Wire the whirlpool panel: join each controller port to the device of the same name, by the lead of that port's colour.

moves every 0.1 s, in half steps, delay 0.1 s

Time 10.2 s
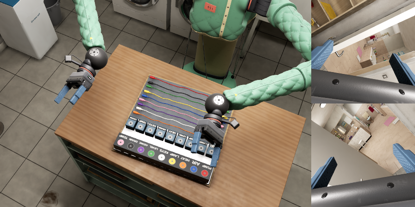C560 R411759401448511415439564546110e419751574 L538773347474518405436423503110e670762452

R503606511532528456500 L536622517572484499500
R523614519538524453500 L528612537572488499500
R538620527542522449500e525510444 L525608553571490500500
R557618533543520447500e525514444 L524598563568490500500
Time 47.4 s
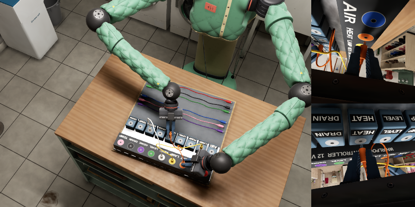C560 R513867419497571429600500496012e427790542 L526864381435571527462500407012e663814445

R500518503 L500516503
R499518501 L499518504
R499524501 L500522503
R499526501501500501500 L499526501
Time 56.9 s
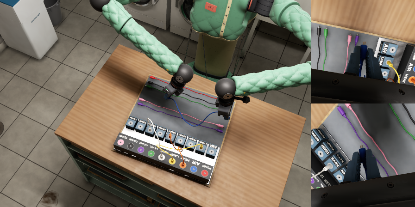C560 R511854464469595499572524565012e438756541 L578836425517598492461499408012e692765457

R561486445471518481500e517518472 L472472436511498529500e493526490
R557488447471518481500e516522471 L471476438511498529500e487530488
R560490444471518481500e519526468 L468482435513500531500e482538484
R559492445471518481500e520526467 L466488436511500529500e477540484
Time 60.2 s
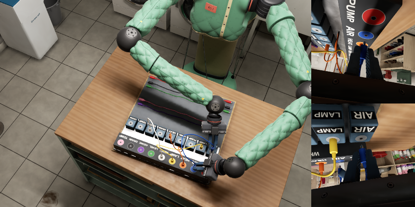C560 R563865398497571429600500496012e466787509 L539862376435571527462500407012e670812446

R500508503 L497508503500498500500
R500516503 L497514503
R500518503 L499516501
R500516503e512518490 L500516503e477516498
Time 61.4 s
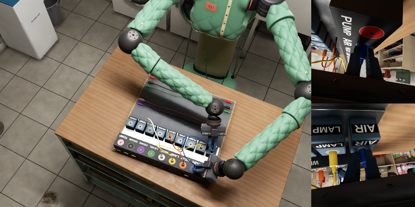C560 R563871398497569428600500496012e467792508 L539868376433570526463499407012e669816447

R499500504504500498515 L500500503498500496515
R499498504 L500496503
hold
L500494506499500499500
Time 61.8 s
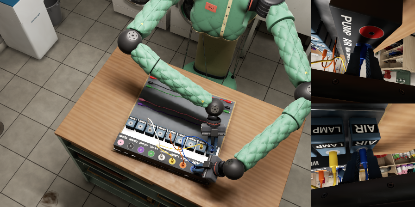C560 R563871398498570429600500496026e467792508 L539868376434570526463500407020e670815447

R500488508 L503488506
R501480520 L513478504
R500470533 L524464498
R494458551e483478512 L540442498e507484498
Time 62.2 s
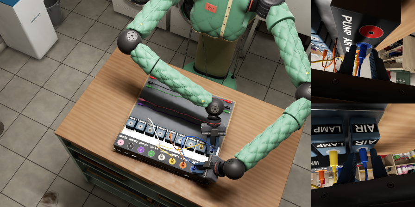C560 R563869400498571429600500496027e465790509 L541866375434571526463500407027e672814447

R486452569501500501500e471466522 L548426504e518474501
R475452583504498504500e460464531 L555418523498500496500e536462506
R466456593510492507500e453462539 L556420546497500489500
R457466597517486511500e452456543 L551428563492500482500
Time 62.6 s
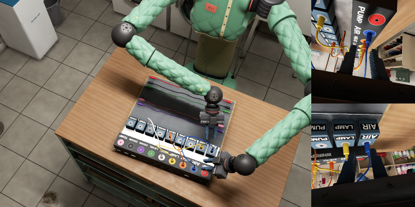C560 R560861413497571430600501497027e459782514 L550854376435571526463500407027e681807448

R452472597522482515500e457450544 L548438574490502475500
R453480590526480516500 L540454578490502472500
R454484583529480519500 L538466576489500471500
R455488575529478519500 L534474575489500471500
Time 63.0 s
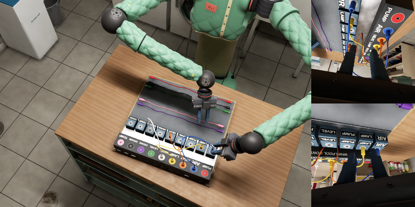C560 R550855434498582442599511512027e447768527 L561840393449584520463499407027e696791454

R455490575529478519500e479464532 L533478577489500471500e512458511
R452492578530478517500e480466533 L532480581489500471500e509458508
R452492578528480517500e480472531 L530484585489502471500e506462508
R452494578528478517500e481480529 L529488587490502472500e500466506
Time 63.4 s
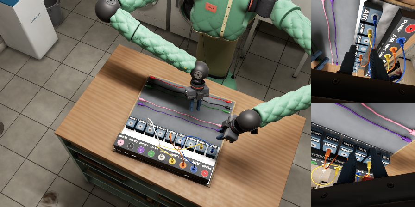C560 R542854447495590457594519528027e443762533 L567837406465593513464499407027e701784456

R449494578529478519500 L529492587489500471500e496466504
R448496577529478519500 L528498585489500471500e490470502
R449498576529480519500 L528500585489500471500e489472500
R449500578529478519500 L526504587490500469500e483474498
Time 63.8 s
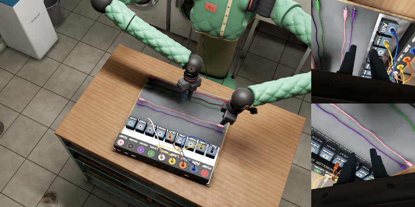C560 R532853463488596474586523546027e438756541 L574836423485599505463499407027e703776459

R451500574529478519500 L526508584490500472500e474476495
R448502574529478519500 L525514585489500471500e471478493
R449506576529478519500 L525516585489500471500e466480490
R451508574528480517500 L523520581489500471500e460482487
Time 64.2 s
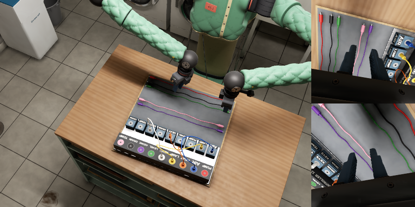C560 R522853479478597491574523563027e435752547 L580838441505600497463499407027e701769460

R449508573528480517500 L522524580490500469500e450484484
R449510570529478519500 L520532578490500469500e444484481
R453514568529478519500 L517536573490500472500e437488480
R456516565526480519500 L517540567490500472500
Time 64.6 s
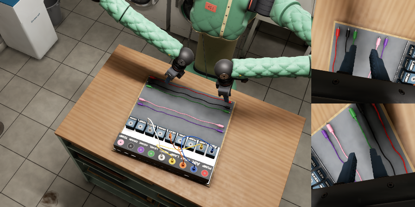C560 R511855493466594506560517578027e433750551 L584844457526596489463499407027e693765457

R456520565526480519500 L518548566489500471500
R453528566528480517500 L515560560489500471500
R456536563526480516500 L513570553490500475500
R465544550519484512500 L509572541494500480500e421532476
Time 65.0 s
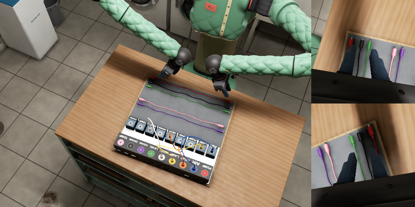C560 R502860507453587517546507588027e432751552 L588854470545587481463499407027e679764453

R476550538513490509500 L508572529495500485500e435536479
R487548523507494507500 L505564518497500492500e453538484
R495540512504496504500 L503554508498500496500
R500530506 L502538504
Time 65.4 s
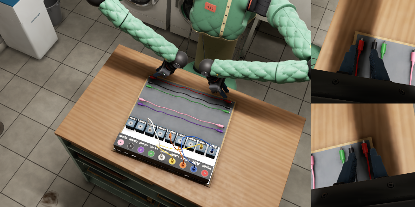C560 R496871515445581522538501592027e432756549 L589869476555581478463500407027e666771449

R502522504e504518484 L502528504
R501510501 L500512503
hold
hold
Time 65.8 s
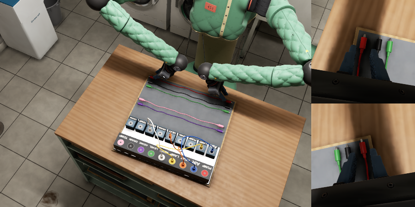C560 R496876515445580522537500593027e433759546 L589876477555580478463500407027e663775447

hold
hold
L501498501
R503498500 L503498500
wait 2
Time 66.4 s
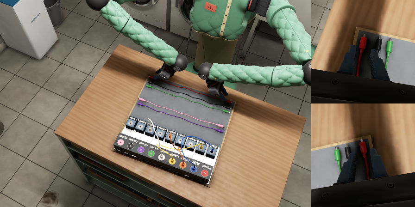C560 R496876515445580522538500593027e433759546 L590876477555580478463500407027e664775448

hold
R489512509503500508494 L511512497495498493494
R479526514505498515500 L522526491492498485500
R476534514506498517500 L525532490494500483500
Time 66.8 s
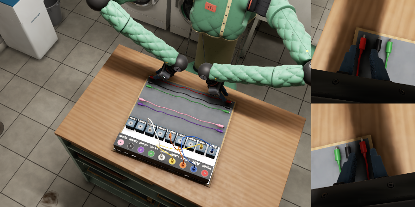C560 R495877515443579523538500593027e433759545 L590877476557579477463499407027e663775447

R481526509506500514500 L521526492495500485500
R488520508505500510500 L514520497495500490500
R495514506502500507500 L508514500497500494500
R499506504 L506506503
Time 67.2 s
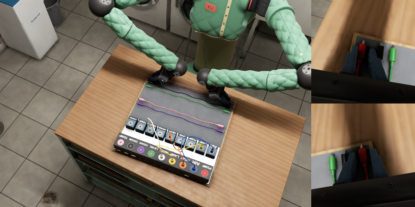C560 R491883517435572526537500593023e437763539 L595883474565572474463500407021e658779446

hold
R499504501500500500479 L504504501500500500479
hold
hold
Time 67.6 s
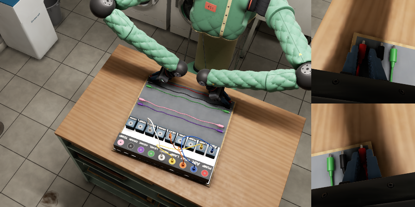C560 R491883518434570526537500593012e437763538 L595883474565571474463499407019e658779446

hold
hold
hold
R501488499 L501482499
R503470497497502497500e498480511 L501460499e513472507
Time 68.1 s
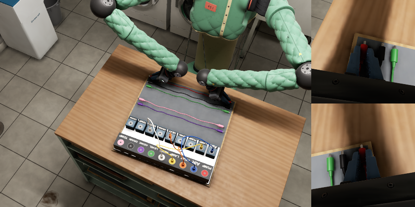C560 R491883518434570526537500593012e437764538 L595883474566571474463500407012e658779446

R510444495493504496500 L501428499500500506500e530454512
R518428492490506493500 L500406500503500511500e546446518
R528424482484510491500 L497396492506500517500e570448521
R533430470480514487500 L495396479509500522500e580454528
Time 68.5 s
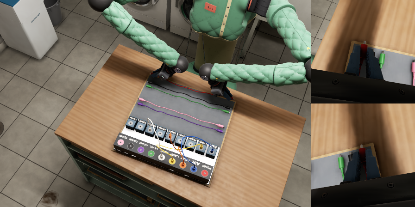C560 R493872515438574524540503592012e436756543 L595868473561575475463499407012e664770449

R535440459475518483500 L492404465511500526500
R535452450471520481500 L488416457512500528500
R535460445471520481500 L485426448513500531500
R534466442471520481500 L484432444511500529500
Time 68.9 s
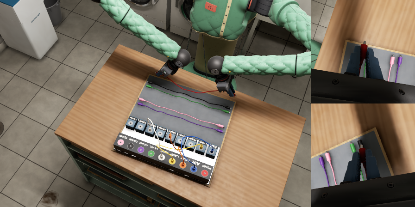C560 R500861506450585517553515584012e433751550 L593849465546587482463500407012e683762455

R537470439471520481500e496504504 L482438434511500529500e560506517
R539474438471520481500e499506499 L479444432511500529500e549510515
R537476433469520480500e498510496 L477450425511500532500e543518512
R534480434471518481500e497516492 L476458423511500532500e531524507
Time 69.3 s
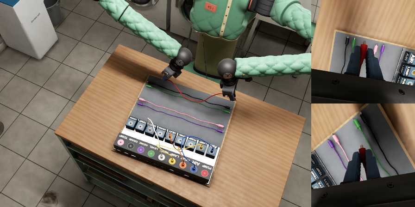C560 R508855493463593505567523571012e432750552 L589837451526596490463500407012e698762460

R535482429469518480500e500518489 L474464416511500532500e521526501
R535486429469520480500 L471470416511500529500e511528497
R534488428471520481500 L471476416511500529500e502534491
R534490428471518481500 L470480415510500531500e497534489
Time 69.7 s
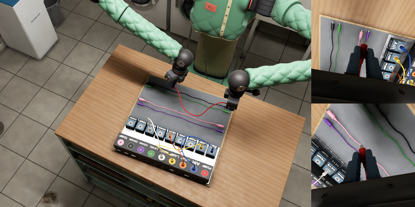C560 R516852478476596489579526555012e432752551 L583831433504600499463501407012e704767462

R534492425469518480500 L470484412510500531500e491534486
R534494425469520480500 L467490412510500531500e479538481
R531494425471520481500 L467496415511500529500e474540478
R529496424471520481500 L465500414513500531500e468544476
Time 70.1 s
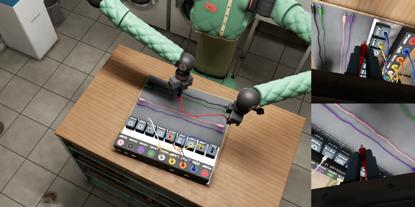C560 R523851461486595472589524538012e433756547 L577828414482598507463500407012e704773460

R529498424469518480500 L463506417511500532500e464548475
R529500424468520481500 L461512418510500531500e459554473
R527502424468520481500 L461518421510500531500e451554471
R527504424471520481500 L460524422511500532500e448560471
